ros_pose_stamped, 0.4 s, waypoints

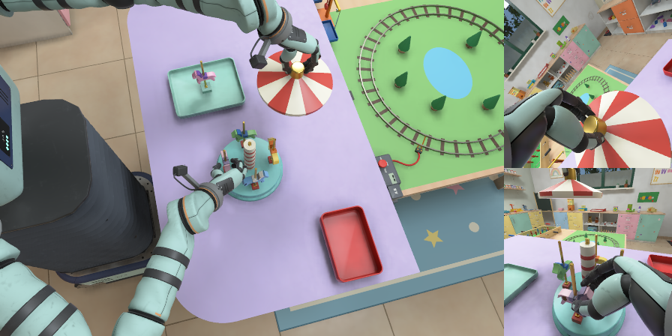R 498 -121 110, 1 71 -70, 100 -2 -1, 22, tips 13 22 105, 18 57 105, 3 57 106. L 683 -20 292, 0 0 -100, -100 9 0, 23, tips 13 -21 104, 18 -57 105, 3 -56 105. Base. Camera 473 -442 934, 9 34 -94, 97 -25 1
right_pose: {position: {x: 0.4983, y: -0.1207, z: 0.1103}, orientation: {x: -0.661, y: -0.644, z: -0.273, w: 0.271}}
right_gripper: {position: 0.0224}
right_thumb: {thumb_x: 0.0129, thumb_y: 0.0218, thumb_z: 0.1045}
right_index: {index_x: 0.0177, index_y: 0.0569, index_z: 0.1053}
right_middle: {middle_x: 0.0029, middle_y: 0.0567, middle_z: 0.1057}
left_pose: {position: {x: 0.6831, y: -0.0196, z: 0.2918}, orientation: {x: 0.674, y: -0.739, z: 0.000, w: 0.002}}
left_gripper: {position: 0.0227}
left_thumb: {thumb_x: 0.0130, thumb_y: -0.0211, thumb_z: 0.1043}
left_index: {index_x: 0.0180, index_y: -0.0568, index_z: 0.1054}
left_middle: {middle_x: 0.0033, middle_y: -0.0558, middle_z: 0.1047}
base: {forward: 0.0000, left: 0.0000, turn_left: 0.000}

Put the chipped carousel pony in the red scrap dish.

right_pose: {position: {x: 0.4983, y: -0.1074, z: 0.0961}, orientation: {x: -0.662, y: -0.644, z: -0.273, w: 0.271}}
right_gripper: {position: 0.0221}
right_thumb: {thumb_x: 0.0122, thumb_y: 0.0212, thumb_z: 0.1042}
right_index: {index_x: 0.0177, index_y: 0.0572, index_z: 0.1054}
right_middle: {middle_x: 0.0030, middle_y: 0.0564, middle_z: 0.1049}
left_pose: {position: {x: 0.6822, y: -0.0200, z: 0.2920}, orientation: {x: 0.674, y: -0.739, z: -0.003, w: -0.002}}
left_gripper: {position: 0.0084}
left_thumb: {thumb_x: 0.0147, thumb_y: -0.0360, thumb_z: 0.1003}
left_index: {index_x: 0.0173, index_y: -0.0460, index_z: 0.1025}
left_middle: {middle_x: 0.0036, middle_y: -0.0512, middle_z: 0.1030}
base: {forward: -0.0003, left: 0.0000, turn_left: -0.001}
